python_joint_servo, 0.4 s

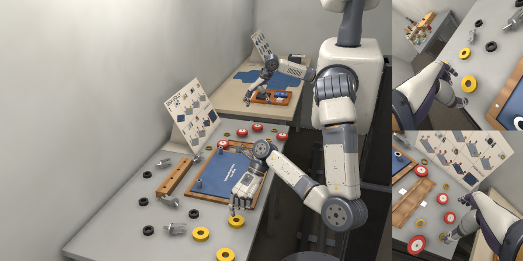R joints -5 55 11 115 54 -86 13, 428 -425 186, -24 0 -97, 97 2 -24, 96, tips 15 -12 123, 21 106 124, 4 106 125, -13 107 122, -28 104 102. L joints -17 29 -22 132 -19 -107 89, 320 292 69, 0 -1 -100, -43 -90 1, 45, tips 15 -5 124, 15 -87 125, 6 -43 74, -10 -40 66, -21 -39 59. Torso joints 802. Base. Camera 78 1219 847, 36 -82 -44, -92 -38 -4
right.servo_j([-0.082, 0.953, 0.198, 2.014, 0.937, -1.508, 0.235])
right.gripper.move(0.096)
right.move_thumb(0.015, -0.012, 0.123)
right.move_index(0.021, 0.106, 0.124)
right.move_middle(0.004, 0.106, 0.125)
right.move_ring(-0.013, 0.107, 0.122)
right.move_little(-0.028, 0.104, 0.102)
left.servo_j([-0.294, 0.500, -0.376, 2.303, -0.323, -1.862, 1.559])
left.gripper.move(0.045)
left.move_thumb(0.015, -0.005, 0.124)
left.move_index(0.015, -0.087, 0.125)
left.move_middle(0.006, -0.043, 0.074)
left.move_ring(-0.010, -0.040, 0.066)
left.move_little(-0.021, -0.039, 0.059)
torso.move(0.802)
base.move(0.000, 0.000, 0.000)

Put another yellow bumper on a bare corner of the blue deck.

left.servo_j([-0.306, 0.497, -0.334, 2.288, -0.311, -1.861, 1.578])
left.move_middle(0.006, -0.044, 0.073)
